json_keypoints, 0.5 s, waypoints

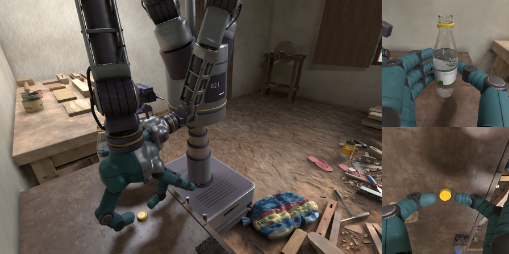R 497 -609 15, 0 0 -100, -10 100 0, 44, tips 0 -38 208, 37 163 208, 0 35 210, -37 163 208. L 265 -606 99, 4 -99 -14, -100 -4 0, 54, tips 0 42 231, 37 -39 235, 0 -40 234, -37 -40 235. Camera 922 -730 491, -72 53 -45, 61 79 -4
{"right": {"points": [497.5, -609.2, 135.1, 500.2, -641.1, 15.2, 494.1, -577.7, 15.1], "thumb": [0.0, -37.5, 208.0], "index": [36.8, 163.2, 207.7], "middle": [0.0, 34.5, 210.4], "ring": [-36.8, 163.3, 207.5]}, "left": {"points": [261.1, -487.4, 115.4, 228.7, -607.6, 98.9, 302.3, -604.8, 99.0], "thumb": [0.0, 42.4, 231.3], "index": [36.8, -39.0, 234.6], "middle": [0.0, -39.6, 234.4], "ring": [-36.8, -39.9, 234.6]}}

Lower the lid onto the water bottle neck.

{"right": {"points": [497.8, -608.8, 122.4, 500.7, -640.9, 2.5, 494.5, -577.4, 2.3], "thumb": [0.0, -37.2, 207.8], "index": [36.9, 164.5, 207.0], "middle": [0.0, 34.0, 209.9], "ring": [-36.9, 164.5, 207.0]}, "left": {"points": [261.2, -486.9, 115.5, 236.3, -606.8, 99.0, 294.9, -604.6, 99.1], "thumb": [0.0, 19.8, 224.2], "index": [36.9, -26.4, 231.7], "middle": [0.0, -27.9, 231.6], "ring": [-36.9, -27.3, 231.6]}}
